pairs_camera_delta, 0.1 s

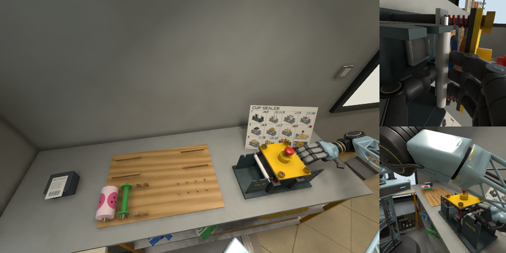R 592 180 853, -91 38 17, -39 -60 -70, 14, tips 0 -19 176, 30 17 179, 0 18 177, -30 18 177. Base. Head 46 46. Camera 897, 0 -70 -72

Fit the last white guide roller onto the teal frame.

position x=+0 y=+4 z=+3 grip=-14 thumb thumb_x=+0 thumb_y=+8 thumb_z=-3 index index_x=+0 index_y=-5 index_z=-1 middle middle_x=+0 middle_y=-4 middle_z=-1 ring ring_x=+0 ring_y=-4 ring_z=-1 | head pan=-0.1 tilt=+0.0
